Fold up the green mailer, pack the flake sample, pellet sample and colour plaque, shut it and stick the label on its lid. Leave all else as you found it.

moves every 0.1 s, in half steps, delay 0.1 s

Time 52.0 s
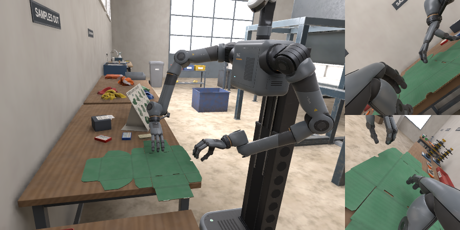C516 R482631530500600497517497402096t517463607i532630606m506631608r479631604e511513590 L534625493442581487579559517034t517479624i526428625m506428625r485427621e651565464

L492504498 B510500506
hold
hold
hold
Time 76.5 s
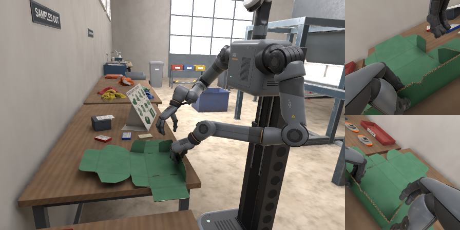C516 R497605525516599495416511448065t517506624i527588625m506588625r484588621e550551621 L508625486494596526599503513000t518466622i524453624m506453622r487454620e619573446

R476494517507466487500t500487500r499512500
R480496518507466489500i501506500m500506500
R481498522504464493500r500503500
R481502529501464494500t500496499i500504499m500503500r500503500
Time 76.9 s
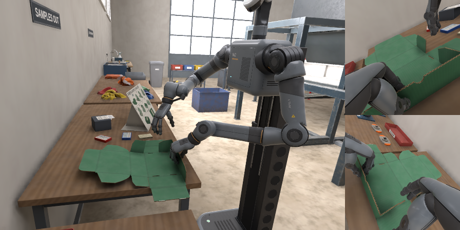C516 R493604529523597504431519430088t517494624i528598625m506600625r483599621e543544623 L508625486494596526599503513000t518466622i524453624m506453622r487454620e619573446

R481502539499464496500t500492498i501508498m500508500r499508499
R483504549496464499500t500487495i501513495m500513497r499513496
R483506560496464501500t500484493i502516492m500513494r499514494
R483508566498464502500t500487494i501512493m500511494r499509495
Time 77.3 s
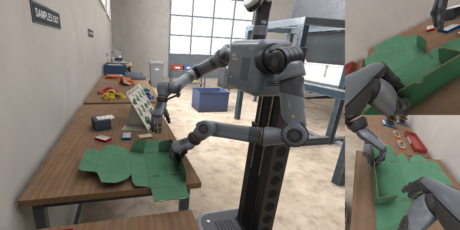C516 R489605541522597510456518412096t517482619i530612621m506612622r481612618e541534628 L508625486494596526599503513000t518466622i524453624m506453622r487454620e619573446

R482510572497462503500i501507495m500508495r499508495
R483514576497462505500m500505497
R482516580499464506500i500501499
R484518580499466504500
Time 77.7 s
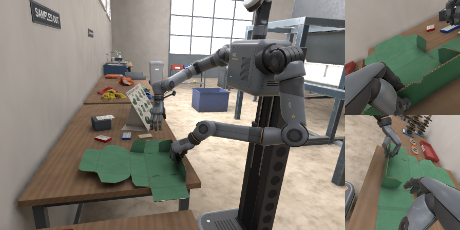C516 R486607558514598513481515403096t517474616i530618616m506620617r481620613e543528632 L508625486494596526599503513000t518466622i524453624m506453622r487454620e619573446

R483522578497468505500
R483528574497470505500
R484544572492474506500
R486564571484476507500
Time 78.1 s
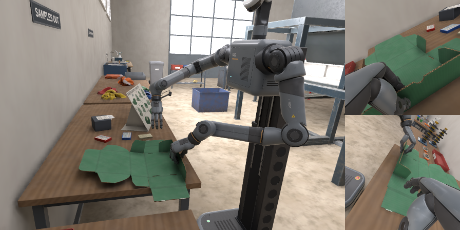C516 R483612573508599512501512401096t517474616i530619616m506620617r481620613e544527634 L508625486494596526599503513000t518466622i524453624m506453622r487454620e619573446

R484578572480478508500
R486578564480480508500
R492548537487488505500
R495518511495496503500
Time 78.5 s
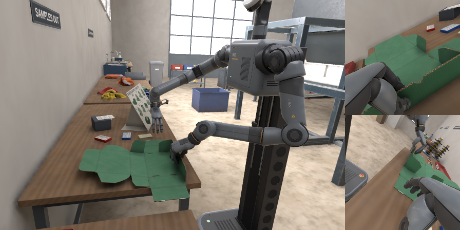C516 R481627587502600497515497401096t517474616i530619616m506620617r481620613e546535631 L508625486494596526599503513000t517467622i524453624m506453622r487454620e619573446

R496502501 L502522498
hold
hold
hold
L510502500499498496500
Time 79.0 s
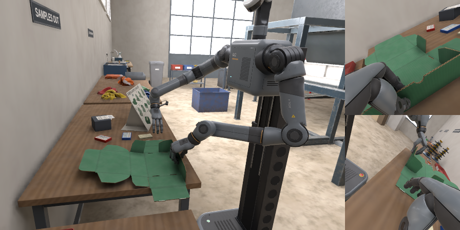C516 R480628587501600497516497401096t517474616i530619616m506620617r481620613e546537630 L508625486494596526599503513000t518467622i524453624m506453622r487454620e619573446

R498506500 L518482504499494494500
R498516498500498500500 L506464501502496490500
R500526498 L492454498503498484500
R499532496500496500500 L486458497505500479500
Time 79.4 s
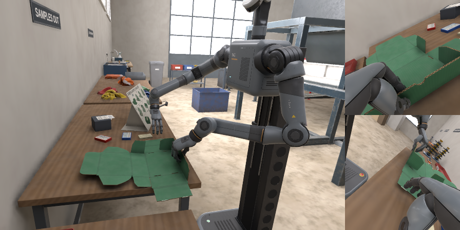C516 R480630587501600497517496401096t517474616i530619616m506620617r481620613e545539628 L509620486499596526599497515000t517467622i524453624m506452623r487453620e618573446

R497532493 L486468497505502479500
R499520487 L490482498503502486500
R504508482 L496490499
R507500477
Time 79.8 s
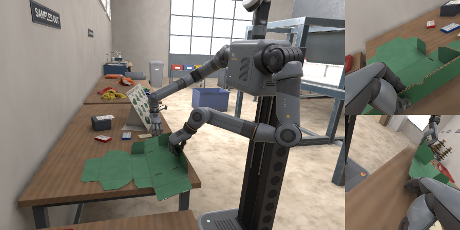C516 R480636585501600497518496402096t517474616i530619616m506620617r481620613e544542625 L507614486511595529598485514000t517467622i524452624m506452623r487453620e611574444

R510500475 L503502503
R505498479496498499500m500504498 L505514505498500508500
R500494484494498499500m500507497 L507530506498500516500
R499488487492500498500m500509497 L513544507498500520500
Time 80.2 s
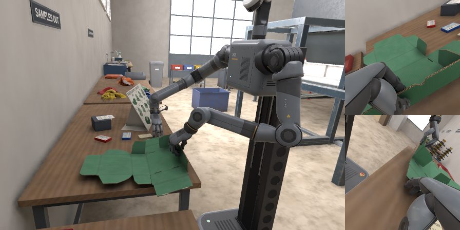C516 R481636582501600496519496402096t517474616i530619616m506614619r481620613e544542625 L508615485508596528598487515000t517467622i524453624m506453622r487453620e613573444

R500482490490500498500t500502500i500498501m500506498r500498502 L514548509495500521500
R502478484490498498500t500503501m500502500e497492503 L512542509498500516500
R503474476492498498500t500507503i500496502m500498501r501493505e498488508 L507532506500500508500
R505470466494498499500t500515506i500491504m500496502r501493504 L499522506
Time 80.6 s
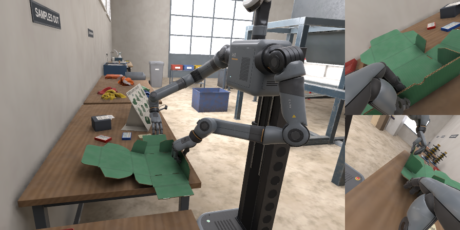C516 R480632580502599489518489402096t517476616i530617616m506616618r481619614e544541626 L510624486496597525599501515000t517467622i524452624m506453622r487453620e621573447

R507466461494498499500t500523507i499487505m500494502 L499520506
R506462456492500498500t500521505i500489504
R507458450492500498500t500517502i500490504m500494502r500499501
R508456446492498498500t500510501r500499501
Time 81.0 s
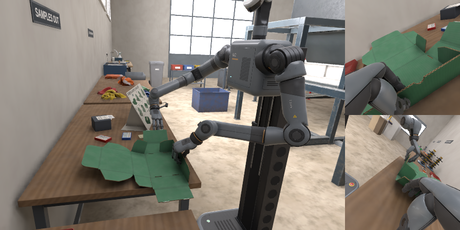C516 R482624572503599484518484403093t517497623i529605621m506608621r481612618e545539628 L510625486494597525599503515000t517467622i523453624m506453622r487454620e622573448

R509458443494498499500t500509502i499491505m500492504r500495503
R509462441496500499500t500482498i500505500m500501502
R511462443t500478496i500500501m500497501r500497501
R507450461500502498500t500486498r501494500e495474511
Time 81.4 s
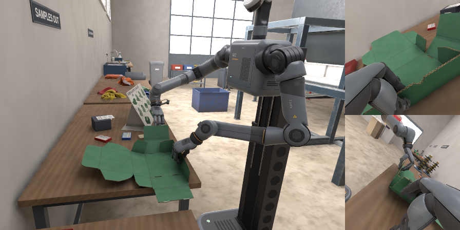C516 R485613557504598479518479404087t517499625i529601625m506602625r482608621e545537629 L510625486494597525599502515000t517467622i523453623m506453622r487454620e622573448

R501436478504504499500t500501501i500501500m500501500r501493500e496458520
R498438489510510500500t500513503i500499500m500501500
R500450492514516501500t500520503i500496501m500498500r501494500
R503472486513520499500t500525502i499490502m500495500
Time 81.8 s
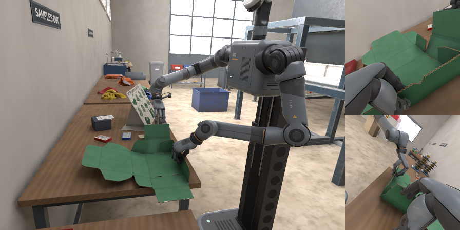C516 R486600553503599485513485402087t517496624i528598626m506601625r483601621e545527634 L510625486494597525599502515000t517467622i523453623m506453622r487454620e622573448

R505494477509526496500t501523501i499490502m500494501
R509504469508530494500t501516499i500491501m500495501r500498500
R513504462506534493500t500482497i501510497m500499499r500497500
R515506458504536491500t499482497i501507496m500495499r501492500
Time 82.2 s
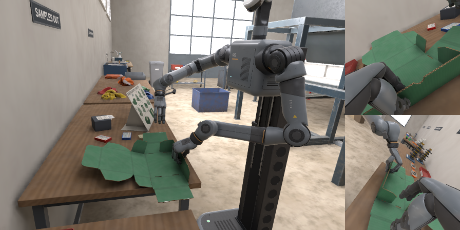C516 R488598547504600492492492401052t518522626i527587628m506595626r483596621e545525635 L510625486494597525599502515000t517467622i523453623m506453622r487454620e622573448

R518508457504538491500t499490498i500501497m500490499r501488500
R518508457504538491500t500503499i499493499m500489500r501490500
R518508457502538490500t500505500i499489500m500494500
R517508459502536492500t500508500i499488500m500493500r501492500
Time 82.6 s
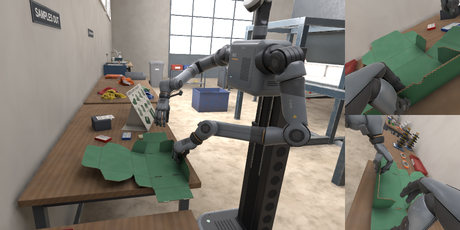C516 R493599538509599494464497407062t517508624i527589625m506585624r484585621e546530633 L510625486494597525599502515000t517467622i523453623m506453622r487454620e622573448

R517508459501536494500t500509500i499488500r500495500
R515510462499536496500t500508500i500495500m500495500r500495500
R516512465497536495500t500503500i500496500m500495500r500496500
R516516465497536495500t500499500m500499500
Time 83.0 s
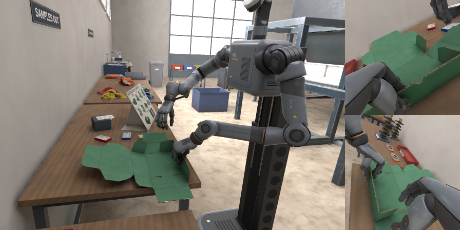C516 R497601529511599491440500420044t517517624i526577625m506579624r485579621e551542629 L510625486494597525599502515000t517467622i523453623m506453622r487454620e622573448

R516518465497536495500t500507499i499494499m500498500
R516518467495536497500t500501500i500499500m500498500r500499500
R516520467494538499500t500505499i500497500
R518522467495538497500t500498500i500502500
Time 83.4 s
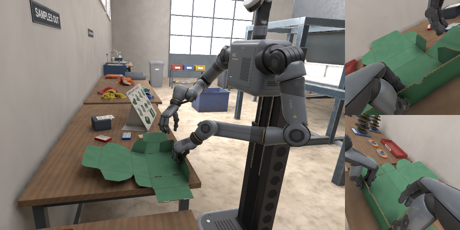C516 R502604521511598485420500440038t517520623i526574624m506576624r485576621e560556621 L510625486494597525599502515000t517467622i523453623m506453622r487454620e622573448

R518524467492536498500i500501500
R518526467492536498500
R517524471492534498500
R508514483494522501500
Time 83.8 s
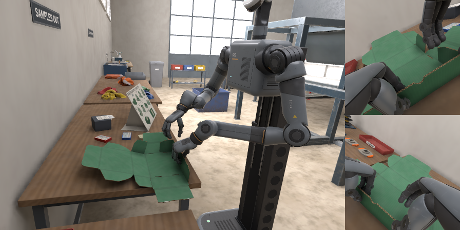C516 R506609514508597477408499462039t517519623i526574625m506575624r485576621e569565613 L510625486494597525599502515000t517467622i523453623m506453622r487454620e622573448

R501506494
R498502500500500500500
R496502501
hold
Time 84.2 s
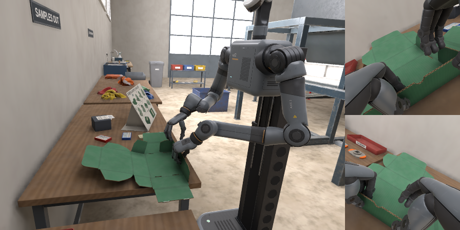C516 R507610511506596474404498471040t517519623i526575625m506575624r485576621e573568609 L510625486494597525599502515000t517467622i523453623m506453622r487454620e622573448

hold
R497536497t500505500i500495500m500495500r500495500
R495568493t500507500i499493500m500492500r501492500
R495568493t500511500i499488500m500488500r501488500
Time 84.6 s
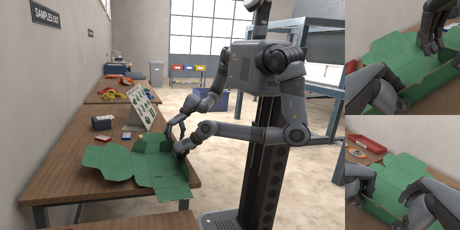C516 R507613511506597475404498470038t517519623i526574625m506574624r485575621e574569609 L510625486494597525599502515000t517467622i523453624m506453622r487454620e622573448

R495550497t500502500i500499500m500499500r501494500
R498532502t501510498i500495499m500498499r500495500
R498516502t500502500i500497500m500497500r500497500
hold
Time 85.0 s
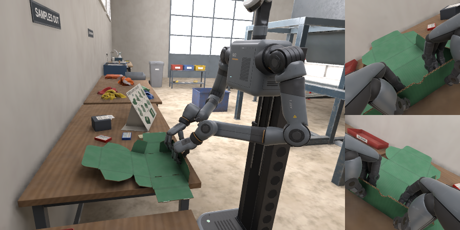C516 R507625510506597475405498470023t517528623i525566624m506567624r486565621e575570606 L510625486494597525599502515000t517467622i523453623m506453622r487454620e622573448

Rt499500501r500499500
Rt500506499i500496499m500499500r500496500
Rt500501500i500498500m500498500r500498500
Rt500504500i500496500m500495500r500495500
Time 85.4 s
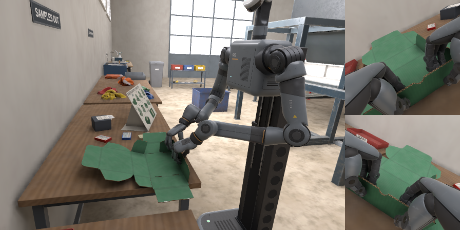C516 R507625510506597474404498470013t517533623i525561624m506563625r486561621e575570606 L510625486494597525599502515000t517467622i523453623m506453622r487454620e622573448

Ri500497501r500495500
Ri500495500m500495500r500495500
Rt500504500i499494500m500495500r500495500
Ri499494500m500495500r500496500
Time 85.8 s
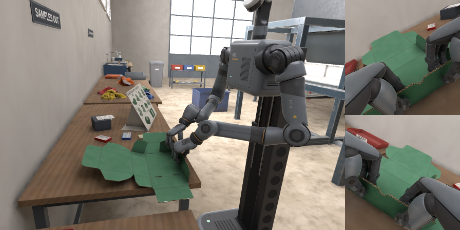C516 R507625510506597474404498470005t517535623i524557625m506557625r487555621e576570606 L510625486494597525599502515000t517467622i523453623m506453622r487454620e622573448

Rt500504500i500497500m500495500r500497500
Rt500501500m500498500r500498500
Rt501510497i499492497m500498498r500495500
Rt502519492i499487494m500495496
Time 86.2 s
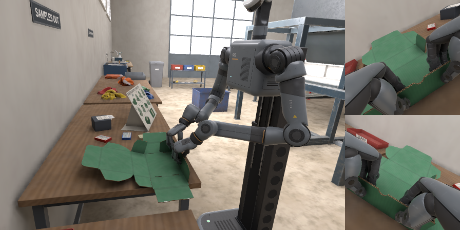C516 R507625510506597474404498470000t517537624i524554625m506553625r487552621e575570606 L510625486494597525599502515000t517467622i523453623m506453622r487454620e622573448

Rt503525489i499484493m500493496r500495498
Rm500494497r501494497
Ri499484493m500494497 Lt502483494i499509496m500503499
R498508502 L497516503t501494499i500503499m500501500r500501500
R498516502 L495512503t500501500i500499500m500499500r500499500
R498520502 L496506501t500501500i500499500r500498500
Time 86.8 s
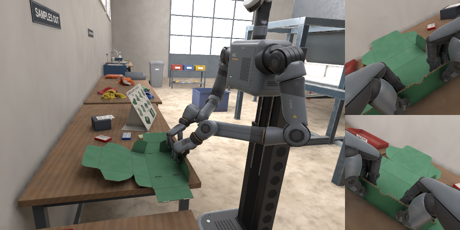C516 R507625510505596474405497470000t517539623i524553625m506552624r487551622e575570606 L510625486494597525599502515000t517467623i524452624m506453622r488454620e622573448

R500522502 L496492499t500499500i500500499r500499500e498496491
L501464496498500500500t500499500i500500499r500499500
L506440493496500501500t500503500i500496500m500496500r500496500
L515432487494500501500t500510500i501486501m500482503r499485501
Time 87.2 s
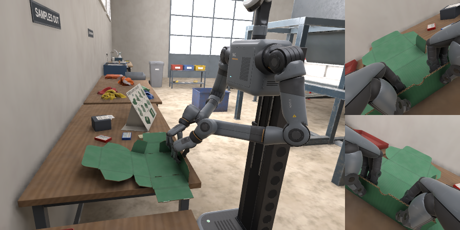C516 R506626510505596474405497470000t517538623i524552625m506552623r487550621e576570605 L510620486494597524599502515002t517469623i524450623m506451623r487452620e622572446

L525438481491500502500t500503500m500489501r499490501
L543464462491500504500t500505500i501486500m500488501r499488501
L562490442490500506500t500508500i501488500m500490500r499492500
L573504430492500507500t500514500i501486500m500487500r499488500
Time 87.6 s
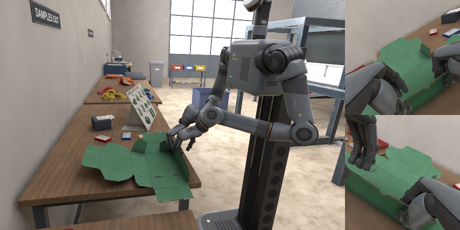C516 R506626510505596474405497470000t517539623i524552625m506552623r487550621e576570605 L516610481492598519599505514020t517474623i525437624m506438624r486440621e628570443

L574508426494500507500t500517501i501485501m500486501r499485500
L574510426494500507500t500518500i502483500m500484500r498480500e590430473
L566512433494500507500m500485500r499485501e576432482
L541526454495500503500t500505500r499488500
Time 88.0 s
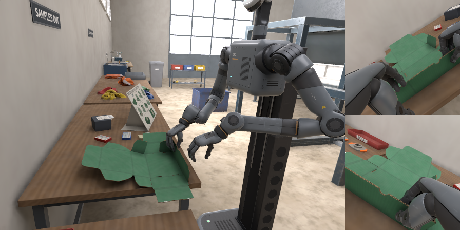C516 R506626510505596474405497470000t517539623i524552625m506552623r487550621e576571605 L535611463486598513598512514061t517495624i527416625m506418625r484419621e653553436

L513544478t500499500i500497500
L492564492
L476572497500500500500
L458550495
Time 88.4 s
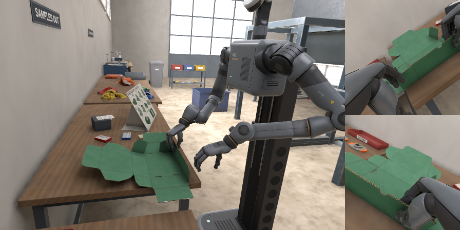C516 R506626510505596474405497470000t517539623i524552625m506552623r487550621e576570605 L537621458485598512598514514069t517496624i527411624m506411624r484411621e652555439

L443520491
L436504494500500498500
L436496500
L441494516501500494500
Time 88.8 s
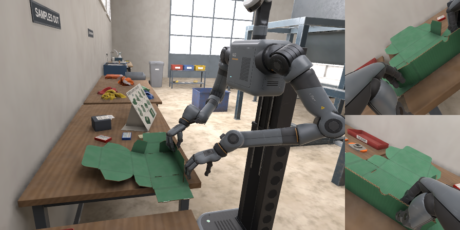C516 R506626510505596474405497470000t517539623i524552625m506552623r487550621e576570605 L527626457485598512598514514068t517496624i527411624m506412624r484411621e643561437

L446492533502502490500t500499500i500501500r500502500
L459492546500502490500t500495500i500503500m500501500
L468494550500502490500t500490500i500505500m500503500r501507500
L482498545502502492500t501482499i499509500m500506500e467516509
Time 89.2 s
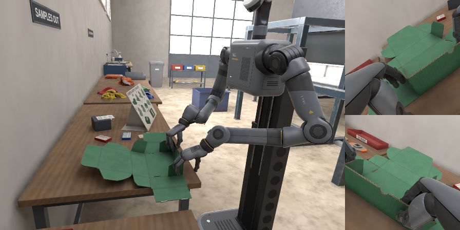C516 R506626510505596474405497470000t517539623i524553625m506552623r487550621e576571605 L516624465492599513599507513064t517494624i527415625m506411624r484412621e628568437

L490500537t501481498i499510499m500508499r501507500e479510510
L492502527500500498500t501478496i499513498m500510499r501507500
L495502521501500496500t501483496i499511498m500509499
L496502518t501483496i499513498m500511499r500505500
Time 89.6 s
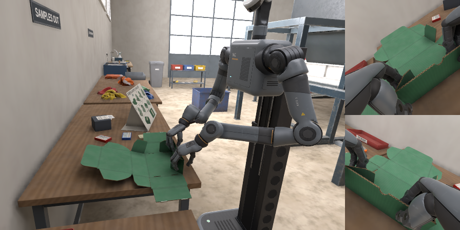C516 R506626510505596474405497470000t517539623i524553625m506552623r487550621e576570605 L514624472495599513599503513029t518470621i526428623m506421624r485421621e625570439

L495500515t501491498m500509499r501508500
L495502511500500498500t500494499i499508499m500507500r501509500
L496502507t500498500i500504500
L496502507500502498500i500503500m500504500r500505500
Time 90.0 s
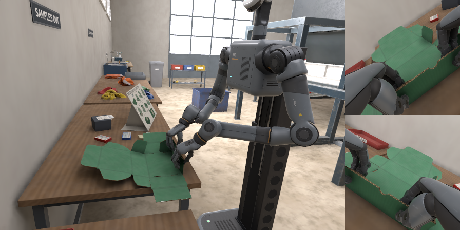C516 R506626510505596474405497470000t517539623i524553625m506552623r487550621e576570605 L514624475496599514599502513009t518460619i525438622m506432623r485431621e624570441

L496502507t501496500i500505500m500504500r501506500
L497502505500500498500t501493498i500506498m500504499
L497502505t501491497i499508498m500503500
L496504507500500498500t502490495m500503499
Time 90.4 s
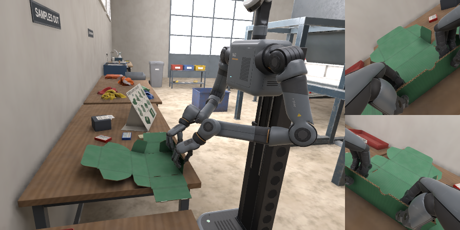C516 R506626510505596474405497470000t517539623i524553625m506552623r487550621e576570605 L513624476497599514599501512006t518460620i525438623m506436623r486436621e623571441

L496502507t502487495i499511497m500505499r500502500
L496502507r500503500
Lt502491497i499509498m500502500r500502500
Lt501497499i500503499m500499500r500499500
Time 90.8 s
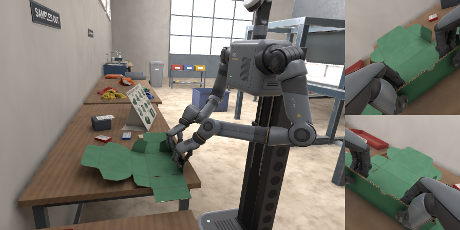C516 R506626510505596474405497470000t517539623i524553625m506552623r487550621e576570605 L513624476498599513599501513003t517459620i525438623m506440622r486439621e623571441

L495502505t500501500i500499500m500497501r500497500
L496500501i500498499m500496500r500496500
L495494497t501498499i500502499m500499500r500501500
L494476490t501498499i500501500r500501500
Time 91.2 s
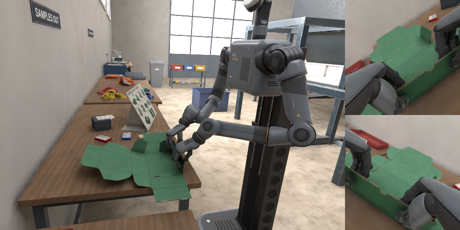C516 R506626510505596474405497470000t517539623i524553625m506552623r487550621e576570605 L513624477498599514599500512007t517461620i525436624m506438623r486437621e622571441

L495456487t500502499i500498500m500497500r500497500
L496438483t500512501i501490501m500490501r499491500
L491428477498500498500t500510502i501494501m500495502r499494500
L472444461497496487500t500514503i501492501m500493502r499491500
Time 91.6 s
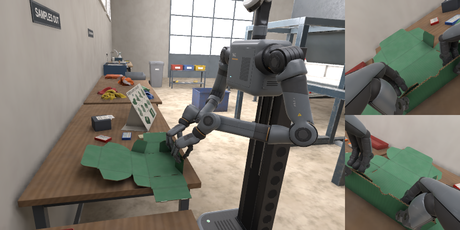C516 R506626510505596474405497470000t517539623i524553625m506552623r487550621e576571605 L513615475498599514599501512015t517465620i525433624m506434623r486434621e622570439

L451468446493494476500t500515502i501490500m500490501r499490500
L432484436490492469500t500518501i501486500m500485500r499489500e391494474
L421490433489490467500t500519501i502483500m500484500r499487500
L412496437493492468500t500514500i501489500m500487500r499487500
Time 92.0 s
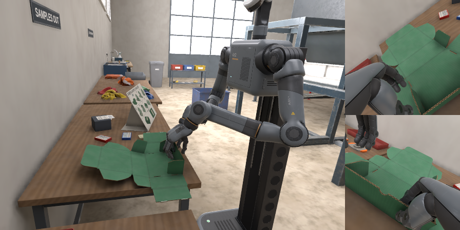C516 R506626510505596474405497470000t517539623i524553625m506552623r487550621e576570605 L502606462515598508597483518051t517486623i527418625m506419624r485421621e599568432

L410502445497496469500
L407510450498498471500
L405518458501500476500t500502500
L409526467505500479500
